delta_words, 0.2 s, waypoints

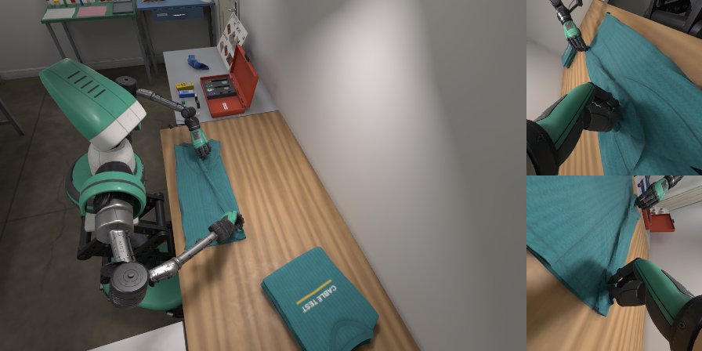R -75 1070 659, 47 87 15, -31 0 95, 0, tips 17 50 121, 23 60 127, 3 52 124, -12 48 122, -27 51 109. L -275 1057 1091, 20 98 8, -30 -2 95, 0, tips 21 -46 122, 25 -59 127, 5 -51 124, -12 -49 122, -28 -51 110. Base. Camera 1100, 3 74 67, 100 -4 0

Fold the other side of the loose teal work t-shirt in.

R right 3 up 7 away 1 tipaway 0t503524486i496473489m501492496r500500500l500500500 L right 6 up 18 away 2 tipnear 1 ccw 1 open 1t499472484i495524490m500506496r500500500l500500500 B500500500
